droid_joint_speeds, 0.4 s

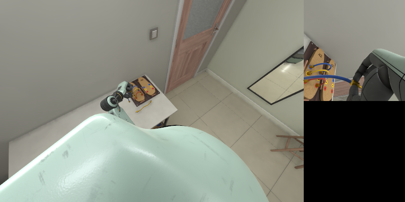R joints -85 7 119 -50 -86 5, 309 463 1084, 59 -14 -80, 54 80 26, 2, tips 22 40 128, 24 68 131, 8 54 76, -14 52 67. Torso joints 758. Base. Head 43 60. Camera 83 44 1721, 36 34 -87, 68 -74 0

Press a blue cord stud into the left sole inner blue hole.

[0.00, -0.01, 0.01, -0.01, 0.00, 0.00, 1.00, 0.000, 0.000, 0.000, 0.000, 0.000, 0.000, 0.000, 0.000, 0.000, 0.000, 0.000, 0.000, 0.000, 0.100, 0.002, 0.121, 0.00, 0.00]
